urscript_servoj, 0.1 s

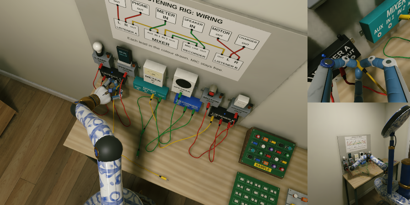R joints -20 50 34 89 76 -70 91, 657 276 108, 84 -30 -45, -54 -38 -75, 10, tips 0 -13 132, 11 6 131, -12 7 132. Torso joints 460. Base. Camera 199 -93 1282, 35 13 -93, 38 -92 1
servoj([-0.3409, 0.8667, 0.5993, 1.5487, 1.3260, -1.2266, 1.5886])
rq_move(237)
set_thumb([0.000, -0.013, 0.132])
set_index([0.011, 0.006, 0.131])
set_middle([-0.012, 0.007, 0.132])
set_torso([0.460])
set_base([0.000, 0.000, 0.0000])

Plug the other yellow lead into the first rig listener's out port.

servoj([-0.3423, 0.8787, 0.6032, 1.5116, 1.3568, -1.2336, 1.5595])
rq_move(255)
set_thumb([0.001, -0.013, 0.132])
set_index([-0.005, 0.003, 0.119])
set_middle([0.003, 0.004, 0.123])
